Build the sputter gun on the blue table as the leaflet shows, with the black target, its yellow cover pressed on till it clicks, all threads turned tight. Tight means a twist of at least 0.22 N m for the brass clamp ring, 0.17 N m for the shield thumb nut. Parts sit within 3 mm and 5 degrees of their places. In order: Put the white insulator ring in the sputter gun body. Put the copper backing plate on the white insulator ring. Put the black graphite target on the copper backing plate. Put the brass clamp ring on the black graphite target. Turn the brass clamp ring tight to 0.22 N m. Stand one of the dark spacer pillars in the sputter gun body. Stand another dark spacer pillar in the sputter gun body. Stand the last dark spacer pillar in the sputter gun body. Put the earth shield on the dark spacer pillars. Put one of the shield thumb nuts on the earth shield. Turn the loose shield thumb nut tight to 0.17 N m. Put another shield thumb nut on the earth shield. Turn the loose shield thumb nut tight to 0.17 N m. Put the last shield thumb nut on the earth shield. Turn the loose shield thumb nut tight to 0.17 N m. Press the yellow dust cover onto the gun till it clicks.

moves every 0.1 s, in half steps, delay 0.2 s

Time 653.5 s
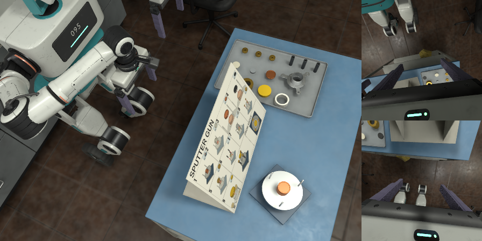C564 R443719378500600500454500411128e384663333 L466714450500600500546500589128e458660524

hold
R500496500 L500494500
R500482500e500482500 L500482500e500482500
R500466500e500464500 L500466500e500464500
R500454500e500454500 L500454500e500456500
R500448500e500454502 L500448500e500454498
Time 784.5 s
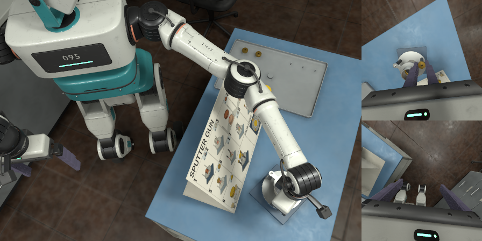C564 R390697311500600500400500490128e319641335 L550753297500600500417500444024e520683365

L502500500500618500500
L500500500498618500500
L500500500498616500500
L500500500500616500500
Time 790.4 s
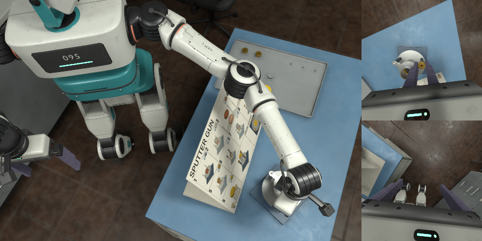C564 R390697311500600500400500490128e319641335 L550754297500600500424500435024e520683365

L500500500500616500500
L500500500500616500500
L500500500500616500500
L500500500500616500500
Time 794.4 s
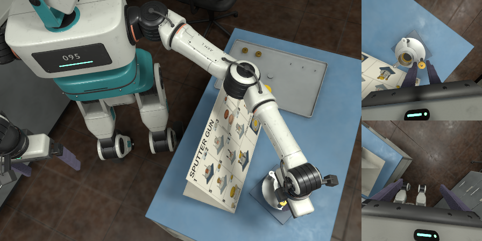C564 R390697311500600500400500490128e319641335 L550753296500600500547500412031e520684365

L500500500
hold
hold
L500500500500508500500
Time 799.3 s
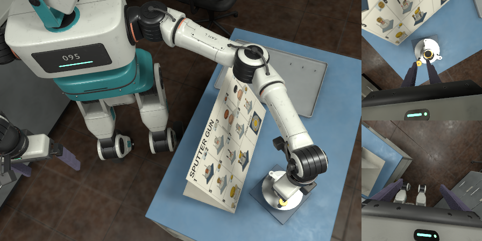C564 R389698311500600500400500490128e319641335 L551738307500600499570500571032e531677383

L513526625500436502500
L513526625500434502500
L513528625500436504500
L513528625500436504500
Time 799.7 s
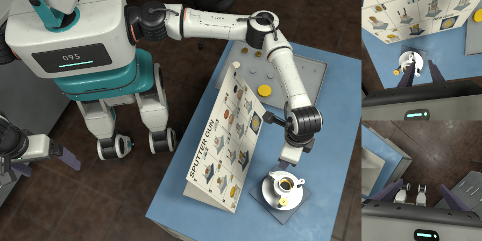C564 R390697311500600500400500490128e319641335 L554743334501600499531500595045e538675411

L515526625500436502500e485470611
L515526625502436502500
L512526623502436502500
L513526625502436502500
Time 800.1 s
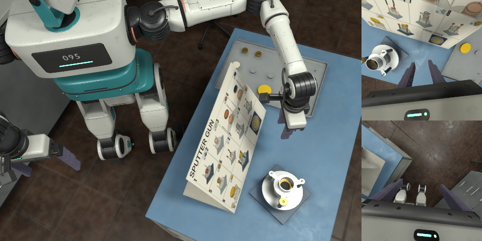C564 R390697311500600500400500490128e319641335 L557748361500600499483501598045e535669435

L510524624500436500500e458472586
L506524624500438500500e453480582
L502526623500438502500e450480574
L499526625500436502500e447476567
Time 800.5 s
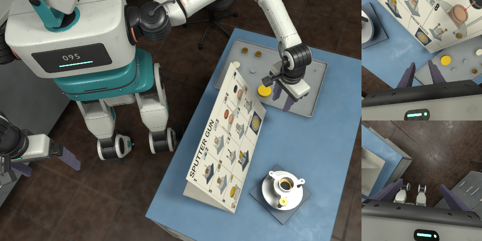C564 R390698311500600500400500490128e319641335 L560754388501600500438501579045e526662454

L495526625500436500500e445484563
L490524624500436500500e442486559
L484524623500436500500e442490553
L478526621502436500500e444476541
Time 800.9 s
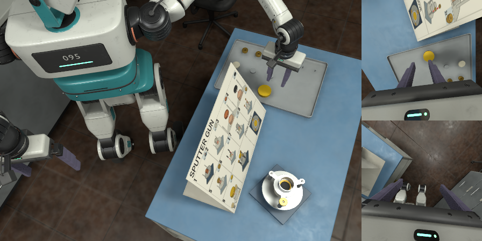C564 R390697311500600500400500490128e319641335 L559760416500600499409500541045e513658468

L474526620502438502500e460454517
L476526620500438502500e475438497
L479532611500442500500e490450487
L481538597502452500500e504470483
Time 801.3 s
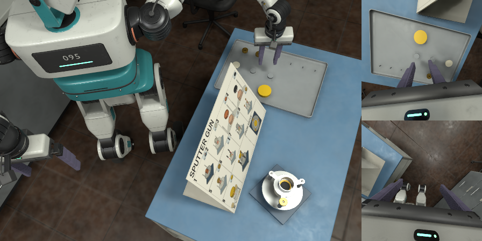C564 R389697311500600500400500490128e319641335 L554765442499600500400499494045e504650473

L489540558502470500500e520490480
L496538521e528502479
L500524504e520504486
L500508500e509500493
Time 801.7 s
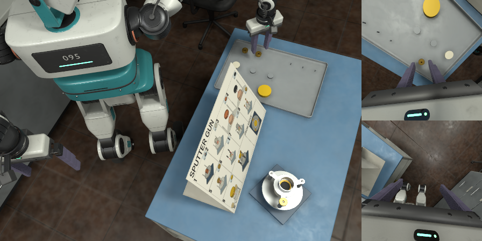C564 R390697311500600500400500490128e319642335 L551773459500600500407500464045e507647470

hold
hold
L502512498
L502524498
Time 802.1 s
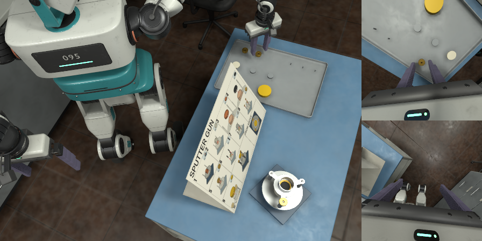C564 R390697311500600500400500490128e319641335 L551776459500600500407500464045e508647469

L500528500
L500524500
L500514500
L500506500
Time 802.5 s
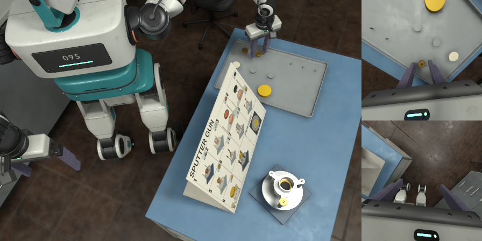C564 R390697311500600500400500490128e319641335 L551780459500600500407500464045e511651468

hold
L500500500500500500460
L500500500500500500460
L500500500500500500460
hold
